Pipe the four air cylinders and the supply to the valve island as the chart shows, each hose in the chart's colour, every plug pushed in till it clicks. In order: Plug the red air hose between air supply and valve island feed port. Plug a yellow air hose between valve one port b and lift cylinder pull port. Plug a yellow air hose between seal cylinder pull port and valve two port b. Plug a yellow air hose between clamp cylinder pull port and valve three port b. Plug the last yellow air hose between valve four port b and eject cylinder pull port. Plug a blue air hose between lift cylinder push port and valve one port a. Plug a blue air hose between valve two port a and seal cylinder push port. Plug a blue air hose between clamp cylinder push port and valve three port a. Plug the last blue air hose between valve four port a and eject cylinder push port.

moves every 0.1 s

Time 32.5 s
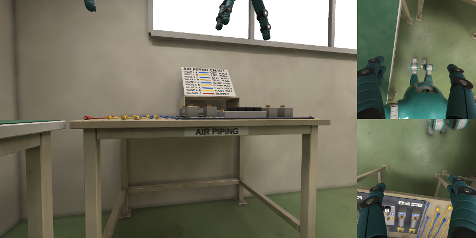C502 R541445343500600501407500462126t500425646i512574647m488574647e589420296 L438447316500600500592500538126t500575645i512426647m488426647e399423262 E478502

Rt500501500i500499500m500499500 Lt500499500i500501500m500501500
R500499500t500509500i500491500m500491500 L500499500t500491500i500509500m500509500
R500497500t500512500i500488500m500488500 L500497500t500488500i500512500m500512500
R500497500t500511500i500489500m500489500 L500496500t500489500i500511500m500511500
R500498500t500508499i500490499m500490499 Lt500492500i500511500m500511500
Rt500506500i500489500m500489500 Lt500493500i500511500m500511500
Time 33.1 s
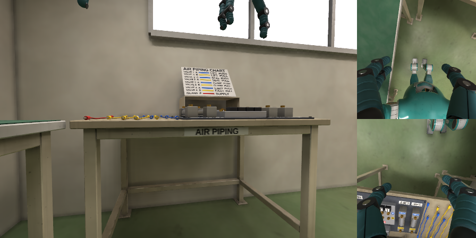C502 R541444343500600501407500462106t500437646i512561647m488561647e589420296 L438446316500600500592500538107t500563646i512439647m488439647e399423262 E478502

Rt500506500i500489500m500489500 Lt500494500i500511500m500511500
Rt500506500i500488500m500488500 Lt500494500i500511500m500511500
Rt500507500i500489500m500489500 Lt500494500i500511500m500511500
Rt500508500i500489500m500489500 Lt500493500i500511500m500511500
Rt500508500i500488500m500488500 Lt500492500i500511500m500511500
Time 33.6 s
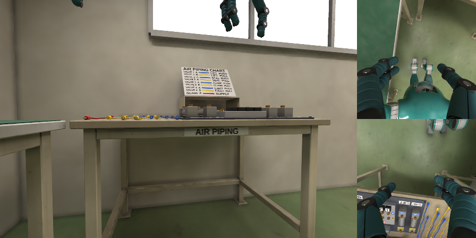C502 R541444343500600501407500462077t500448646i512543647m488543647e589419296 L438446316500600500592500538078t500552646i512457647m488457647e399423262 E478502

R500498500t500509500i500488500m500488500 L500498500t500491500i500512500m500512500
R500493499t500509500i500488500m500488500e500494499 L500493499t500491500i500512500m500512500e501493498
R500487499t500509500i500488500m500488500e501488498 L501487499t500491500i500512500m500512500e502486497
R501482499t500511500i500488500m500488500e501481497 L501481499t500491500i500513500m500513500e502480496
R501478499t500512500i500494500m500494500e499478497 L500478499t500489500i500506500m500506500e503478497
